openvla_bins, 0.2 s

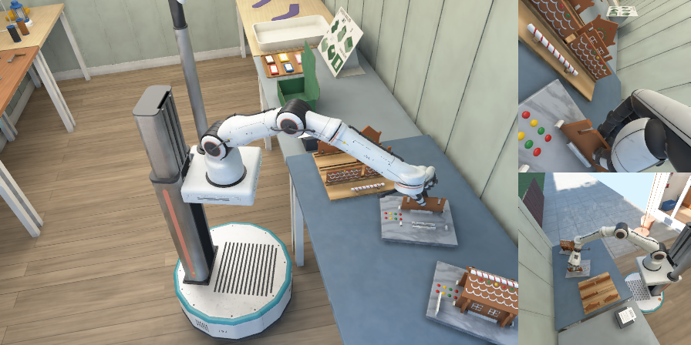R 613 100 1490, 53 65 55, 16 -71 69, 3, tips 22 53 177, 33 77 179, 9 78 177, -14 61 79, -32 60 72. Base. Camera 1218, -8 -73 -68

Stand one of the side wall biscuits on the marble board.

128 131 131 128 128 128 0 128 128 128 128 128 128 128 128 128 128 128 128 128 128 128 128 128 128
